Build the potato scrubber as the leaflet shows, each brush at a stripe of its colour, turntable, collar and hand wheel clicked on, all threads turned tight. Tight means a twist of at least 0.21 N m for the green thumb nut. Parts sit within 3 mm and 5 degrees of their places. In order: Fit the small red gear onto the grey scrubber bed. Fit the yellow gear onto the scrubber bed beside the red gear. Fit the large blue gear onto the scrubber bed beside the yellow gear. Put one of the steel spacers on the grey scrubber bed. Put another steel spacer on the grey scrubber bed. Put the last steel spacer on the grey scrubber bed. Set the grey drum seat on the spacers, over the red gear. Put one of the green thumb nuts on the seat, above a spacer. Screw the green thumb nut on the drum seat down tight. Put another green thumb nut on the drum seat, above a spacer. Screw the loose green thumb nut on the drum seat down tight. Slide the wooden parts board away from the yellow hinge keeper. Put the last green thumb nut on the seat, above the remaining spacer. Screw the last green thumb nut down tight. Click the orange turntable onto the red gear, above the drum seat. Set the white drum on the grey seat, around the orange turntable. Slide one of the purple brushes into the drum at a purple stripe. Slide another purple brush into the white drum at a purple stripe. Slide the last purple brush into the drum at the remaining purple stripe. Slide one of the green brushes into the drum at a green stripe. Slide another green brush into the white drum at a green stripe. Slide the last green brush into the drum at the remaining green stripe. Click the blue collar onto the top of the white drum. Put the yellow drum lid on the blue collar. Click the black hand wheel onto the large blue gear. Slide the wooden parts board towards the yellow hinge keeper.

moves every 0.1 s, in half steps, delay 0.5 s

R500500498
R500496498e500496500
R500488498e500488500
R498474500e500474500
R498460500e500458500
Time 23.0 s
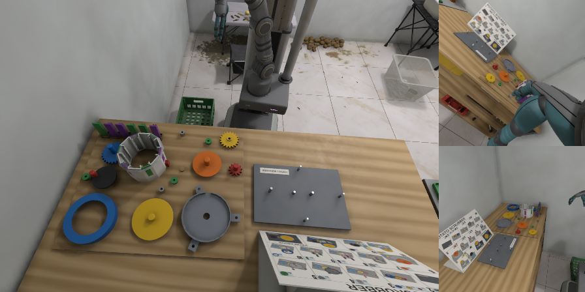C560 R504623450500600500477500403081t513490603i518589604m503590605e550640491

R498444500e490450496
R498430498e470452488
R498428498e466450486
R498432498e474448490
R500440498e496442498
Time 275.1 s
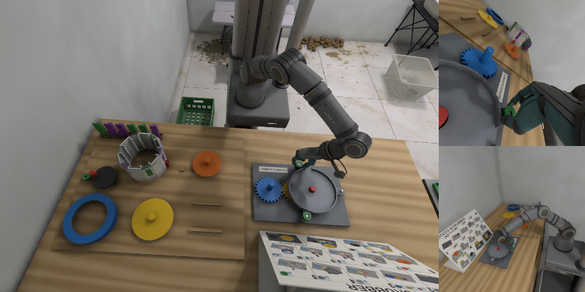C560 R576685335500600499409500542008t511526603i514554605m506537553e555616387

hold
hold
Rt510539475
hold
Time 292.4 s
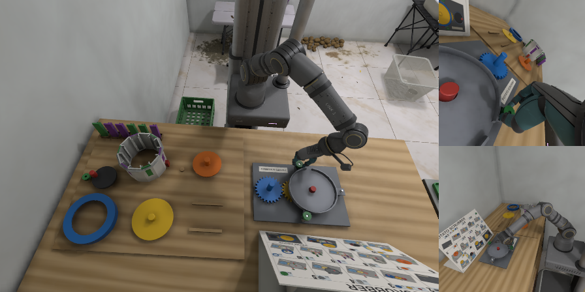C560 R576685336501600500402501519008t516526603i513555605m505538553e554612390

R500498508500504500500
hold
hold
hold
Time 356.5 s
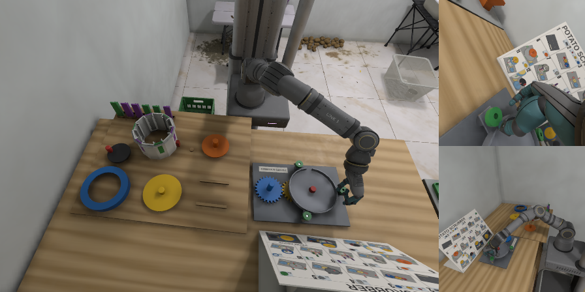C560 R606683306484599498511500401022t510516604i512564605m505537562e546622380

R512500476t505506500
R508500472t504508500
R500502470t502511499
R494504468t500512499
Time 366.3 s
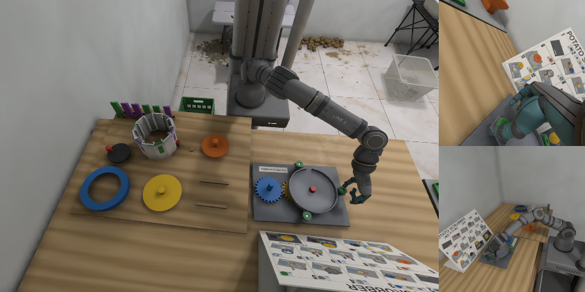C560 R612684305485599499512501401032t515506605i512564605m505537562e552627378

R466494504t495498500
R468488514t500494501
R472488524t502493501
R482490532
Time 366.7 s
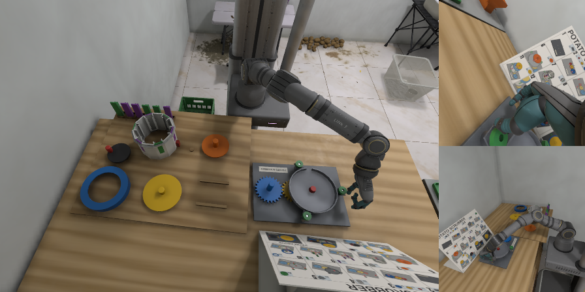C560 R611684301485599499511500401018t517520604i512564605m505537562e552628377

R496498536
R508502534
R520506524e504500500
R528508514
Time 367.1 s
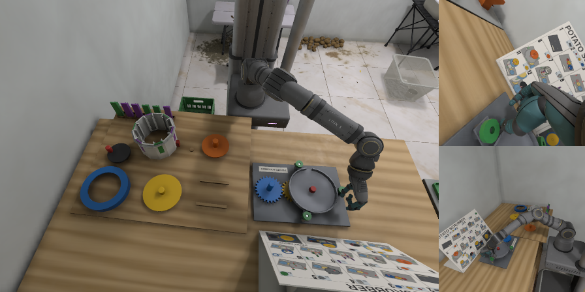C560 R607684301484599498511500401018t510520604i512564605m505537562e549626378

R528506504
R526504496
R524502488t504501500
R520502482t505503500
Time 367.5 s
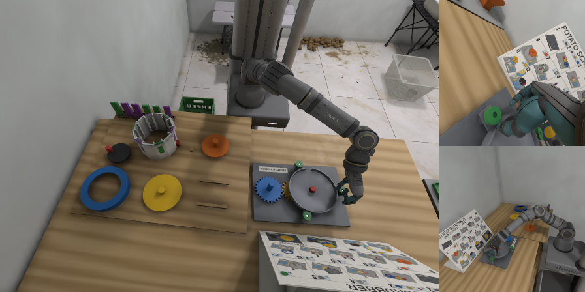C560 R605683306485599498511500401023t512515604i512564605m505537562e546622380

R514502476t506505500
R506502472t507508500
R500504468t506510500
R492506468t504512500
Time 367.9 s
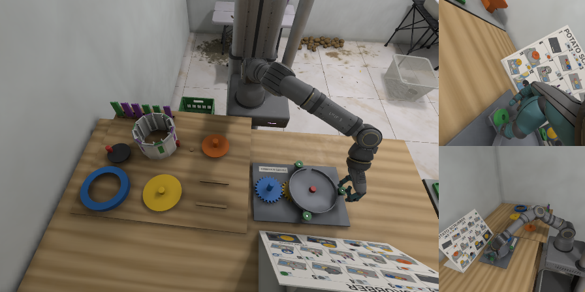C560 R609684308484599499512500401026t509512604i512564605m505537562e548623380

R486508470t501513500
R478506476t497513500
R472500484t494509499
R468496494t492505499
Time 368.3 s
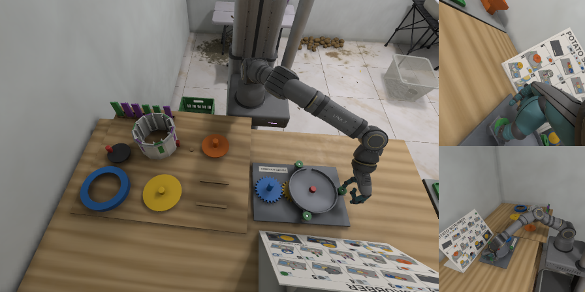C560 R612683305484599499512501401030t513508604i512564605m505537562e551626378

R466492504t494500500
R468488514t497494500
R474490524t499493501
R484492530t500494500
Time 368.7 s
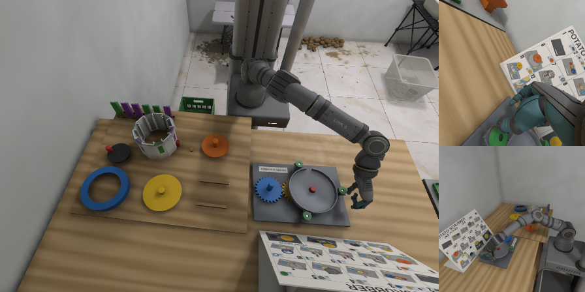C560 R611684301485599499511501401019t520519605i512564605m505537562e552628377

R496498536
R506500534
R518504526
R526508514e514510496
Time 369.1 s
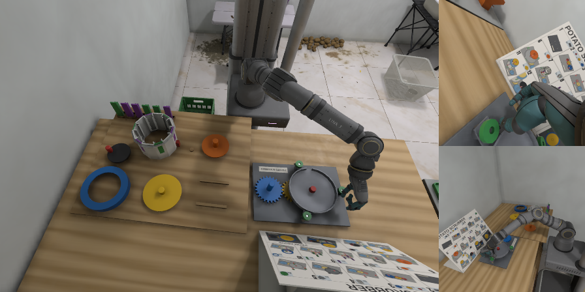C560 R606683301484599498511500401019t512519604i512564605m505537562e547624379

R528508502
R526506496
R522504488t503501501
R518502482t505503501
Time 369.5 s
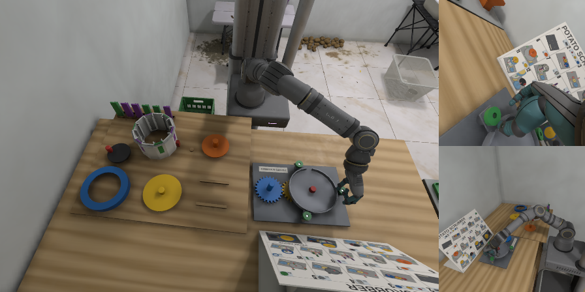C560 R605683306485599498511500401023t512515604i512564605m505537562e546622380

R512502476t506505500
R506502472t506509500
R500504468t505511500
R494506468t503513499
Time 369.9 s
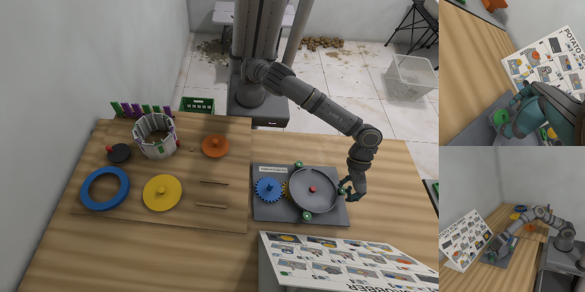C560 R609684308484599499511500401026t509512604i512564605m505537562e548623380

R486506470t500515499
R478506476t497513499
R470500484t494509499
R466496492t493504499
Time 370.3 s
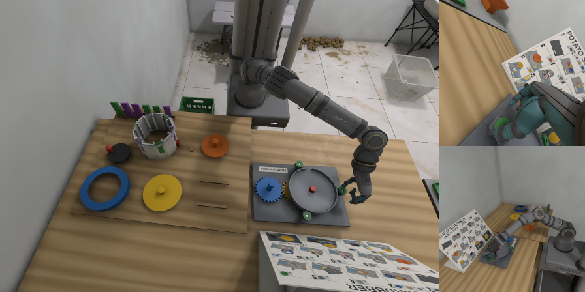C560 R612684305484599499512501401032t513506605i512564605m505537562e551626378

R470490506t495498500
R476486516t498494501
R482488524t499493501
R488492528t500494501
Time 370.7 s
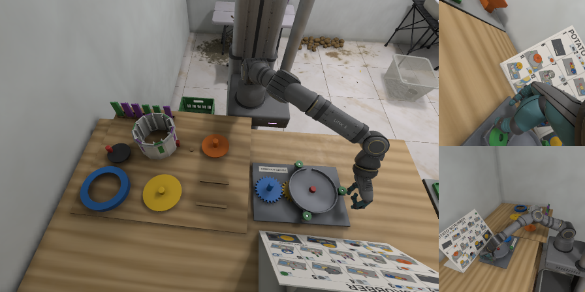C560 R611684301485599499511501401020t520518604i512564605m505537562e552628377

R496498534t500494500
R500500534t501495500e486484508
R510506534
R516510530
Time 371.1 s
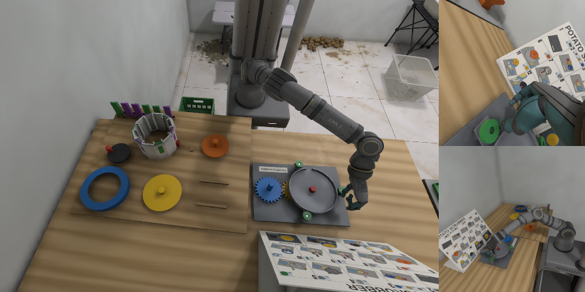C560 R607684301484599498511500401018t513520604i512564605m505537562e549626378

R516510522t501500500
Rt500501500
hold
Rt500501500
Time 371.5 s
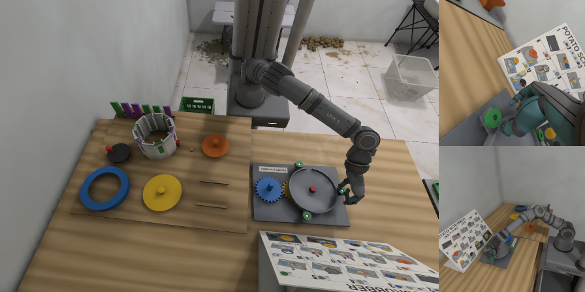C560 R606683306485599498512500401024t512514604i512564605m505537562e546622380

hold
hold
R506498488
R514498478
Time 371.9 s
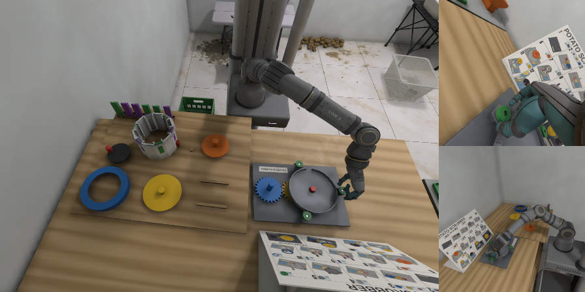C560 R608684310484599498511500401025t513513604i512564605m505537562e546621380

R518498472
R516498472
R510498472t501505500
R506498470t501508500
R498500468t500511500
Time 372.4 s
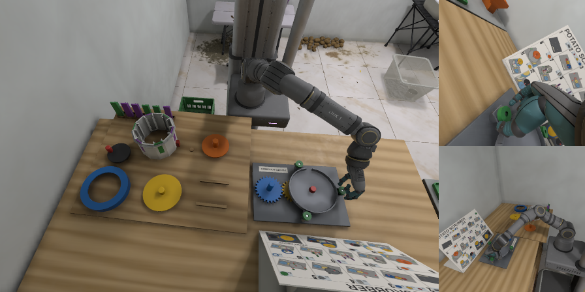C560 R609684309484599499512500401024t513514604i512564605m505537562e548623380

R492502468t498513499
R484504472t496514499
R476502478t493512499
R468498484t491508499
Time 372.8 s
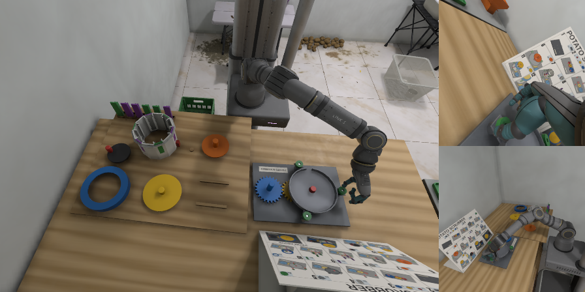C560 R612684306485599499512501401031t514507605i512564605m505537562e550625379

R466494494t491503499
R472490506t498496500
R478486518t501494501
R484490526t503493501
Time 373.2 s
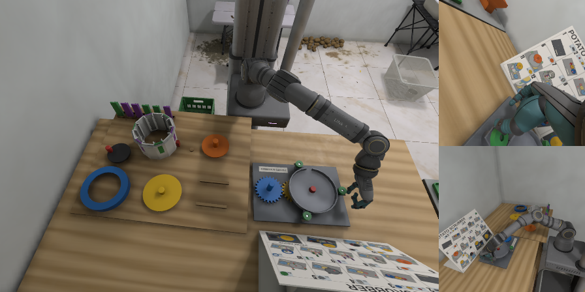C560 R611685301485599499511501401019t518519604i512564605m505537562e552628377

R488492530
R496498532
R502500530t501497500
R512506524e500498502
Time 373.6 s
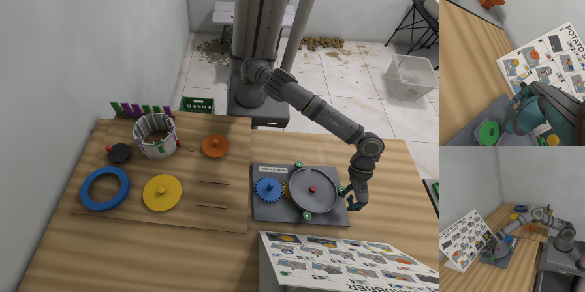C560 R607684301484599498511500401019t511519604i512564605m505537562e549626378

R520510516t501498500
R524510506
R524506498
R522504490t504499501
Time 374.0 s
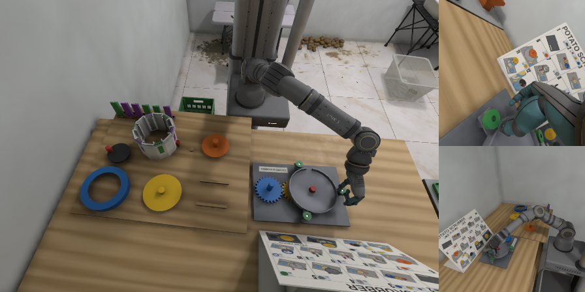C560 R606683306485599498512500401023t512515604i512564605m505537562e546622380

R520504484t506500501
R514506478
R508506474t508504501
R502506470t509506500
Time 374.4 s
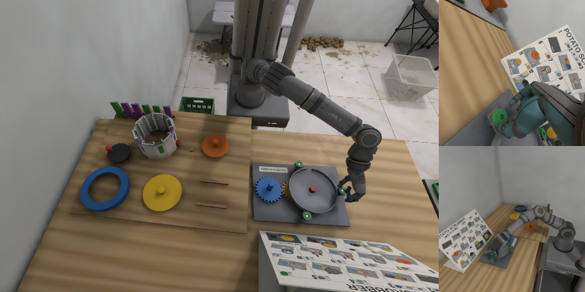C560 R609684307484599498511500401025t509513604i512564605m505537562e548623380

R498508470t510510500
R492508472t510515500
R486508474t509520500
R476504478t509525499
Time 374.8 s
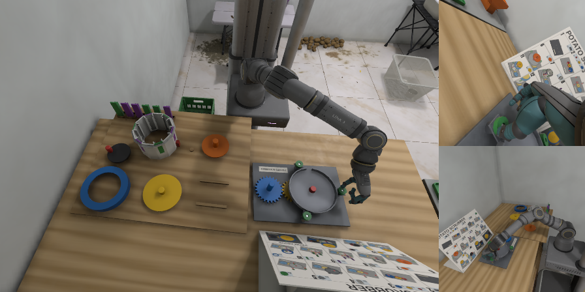C560 R611684306484599499512501401030t508508604i512564605m505537562e550625379

R470502482t507529498
R470498494t505533497
R474494504t501537496
R478496512t498539495
